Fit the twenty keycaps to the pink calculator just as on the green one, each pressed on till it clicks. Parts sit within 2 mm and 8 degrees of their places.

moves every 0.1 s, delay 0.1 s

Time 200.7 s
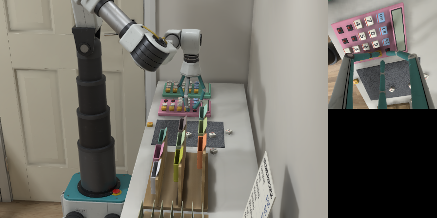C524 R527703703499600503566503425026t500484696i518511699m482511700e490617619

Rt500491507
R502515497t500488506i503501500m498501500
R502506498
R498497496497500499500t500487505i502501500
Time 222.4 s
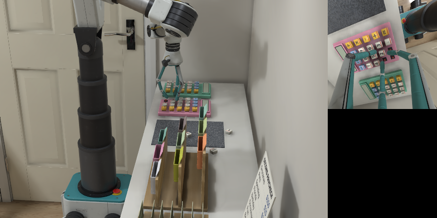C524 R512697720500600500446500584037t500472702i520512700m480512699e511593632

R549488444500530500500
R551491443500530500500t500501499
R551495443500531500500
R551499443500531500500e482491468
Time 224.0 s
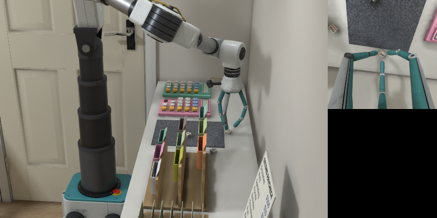C524 R562704663500600501545499589034t500476699i520512700m480512699e498591610

hold
R499500501
hold
hold
R499501501499499500500
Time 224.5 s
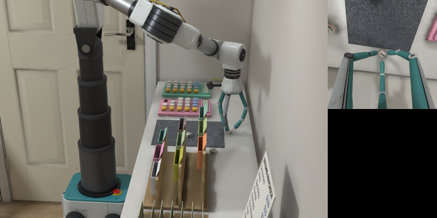C524 R563705663500600501545499589034t500476699i520512700m480512699e498592610

R498503501499498500500
R498506501
R498508501e503501504
R499509501e502503504
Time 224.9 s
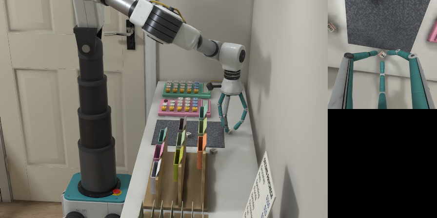C524 R562707663500600500543500590034t500476699i520512700m480512699e499592611

R500508501
R500506501
hold
hold
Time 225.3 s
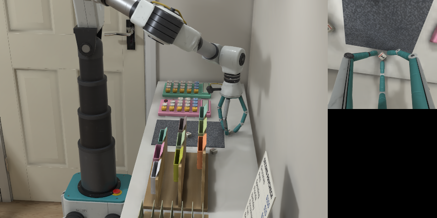C524 R563709663500600500543500590034t500476699i520512700m480512699e499593612

hold
Rt500502500i497498500m502499500
Rt500505500i495497500m504498500
Rm504498500
Rt500505500i495497500m504498500
Rt500505500i495497500m504498500
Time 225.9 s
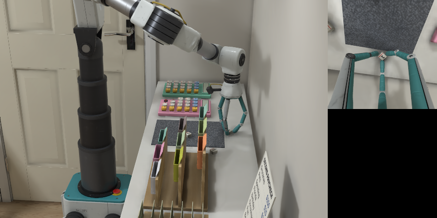C524 R563710663500600500543500590024t500481699i516509700m483510699e499593612

Rt500505500i499500500m501500500
Rt500502499i496498498m504498498
Rm504497498
Ri495497498
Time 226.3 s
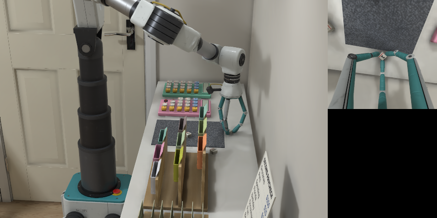C524 R563710663500600500543500590022t500483700i515508700m484510699e499593612

R499496501i496498499m503498499
R498493502
R496486505500501500500
R492481510500504500500
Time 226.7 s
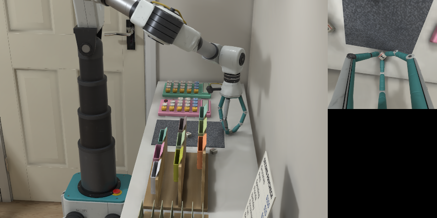C524 R562709663500600500543500590022t500483699i514508700m484509699e499593612

R483478521500509500500
R473477534500514500500
R463478547500518500500
R457479556500522500500e503502505
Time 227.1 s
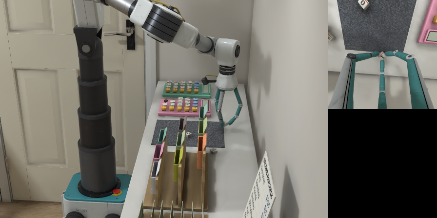C524 R557702670500600500552500586022t500483699i514508700m484509699e498591610

R452482561500524500500e506506511
R450484564500525501500e508509515
R449488564500526501500e508515520
R449490565500526500500e509519524
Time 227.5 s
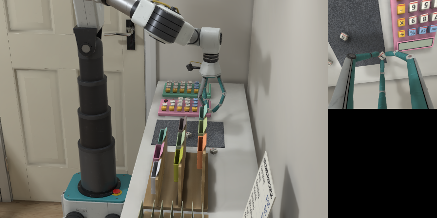C524 R543697688500600500572500570022t500483699i514508700m484509699e500592613

R449493565500526500500e509523529
R449496565500526500500e509526533
R450498564501526500500e507529538
R450501563501526500500e505531541
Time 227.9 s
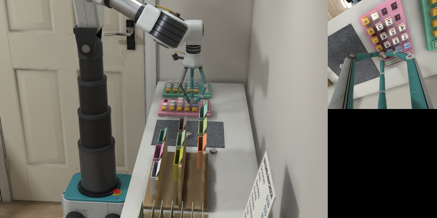C524 R527695708500600499588500547022t500483699i514508700m484509699e503599622

R454503557501523500500
R461506549500520500500i497498499m504499499
R471509536500515500500
R480511525500510500500
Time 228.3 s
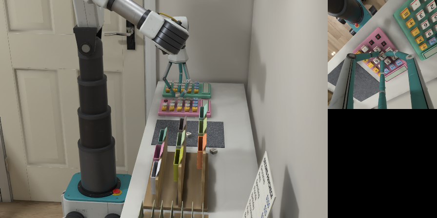C524 R514697726500600500597500524022t500483699i514508700m484509699e505609635

R489511514500506500500
R494509507
R498506503
R499504501
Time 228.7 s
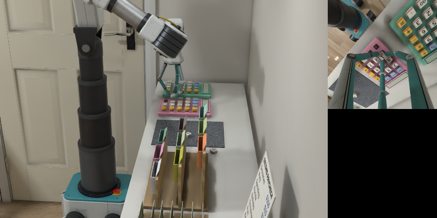C524 R510700730500600500598500517022t500483699i514508700m484509699e504614640

hold
hold
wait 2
R500501501
R500502502
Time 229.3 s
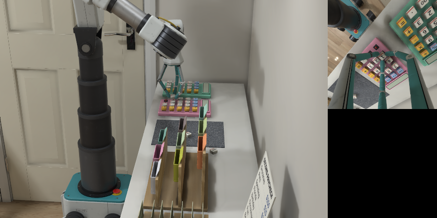C524 R510701730500600500598500517022t500483699i514508700m484509699e504614640

R500503502
R499504502
R499505501
R499505501
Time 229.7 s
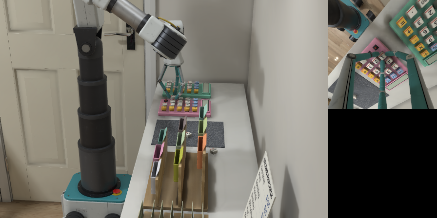C524 R511702730500600500598500517022t500483699i514508700m484509699e503615641

R499504501
R499503501i496500499m503498499
R499503501
hold
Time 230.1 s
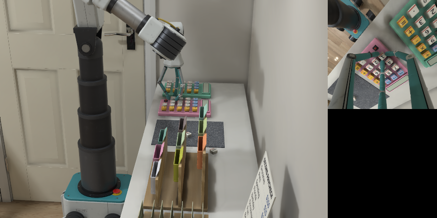C524 R510704730500600500598500517022t500483699i514508700m484509699e503616641

hold
hold
Ri498498499m503499499
Rt500501500i499499500m501500500
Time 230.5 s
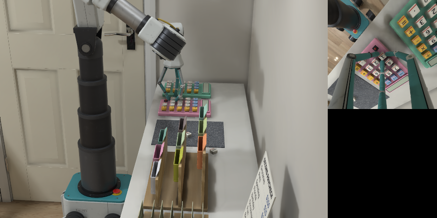C524 R510704730500600500598500517022t500483699i514509700m484509699e503616641

Rt500499500i500501500m499500500
Rt500498500i501501500m498501500
Rt500498500i502501500m498501500
Rt500498500
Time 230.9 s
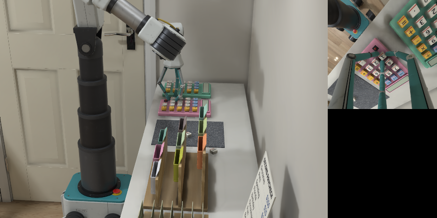C524 R510704730500600500598500517024t500481699i515509700m483509699e503616641

R500499501t500499500i501501500m498502501
R500496501m497502501
R500492501
R499488502m496502501
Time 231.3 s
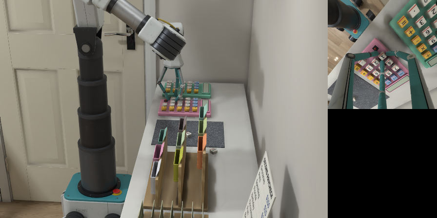C524 R510704731500600500598500517026t500480699i517510700m483509699e503616641

R497487504
R492490508i502501500m501500500
R489494512e503499508
R489499513t500499500
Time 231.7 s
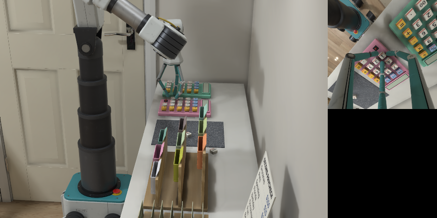C524 R509700732500600500598500517029t500480699i518511700m481511700e504615642

R491503510
R494510506i500499499
R496515503
R498518502
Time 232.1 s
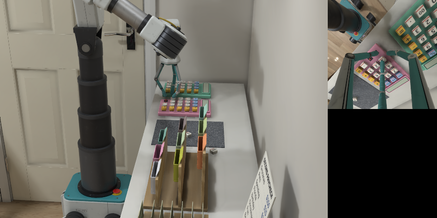C524 R507702734500600500598500517029t500479699i518511699m481510699e504616644

R497521502
R497520502
Rm501503505
Rm501504507
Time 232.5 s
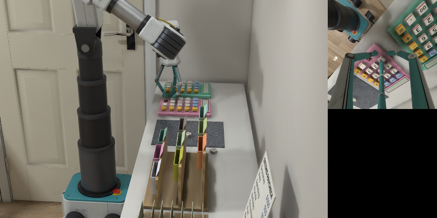C524 R508703734502600499598498517028t500479699i518510699m481507694e503617645

Rm500505508
Rm500506509
Rm500507509
R494515502t500498500i502501500m498510510
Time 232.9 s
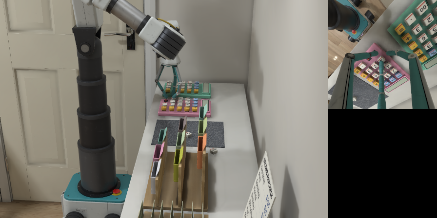C524 R508703734503600498598498517028t500479699i518510699m482507695e504617646

R494508502502500503500m497511510
R495499500m497511510
R499489492502502503500m498511508
R505481481501503503500m499510505e501486472
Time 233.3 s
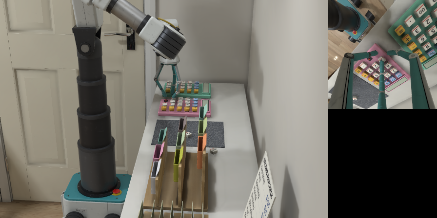C524 R507701735502600498598498517032t500477699i520511699m481510701e504616646

R514478463501505503500m497509502e499479458
R519477448500507503500m499499498
R523480435499509503500m500494496
R526483428499510503500m500494496
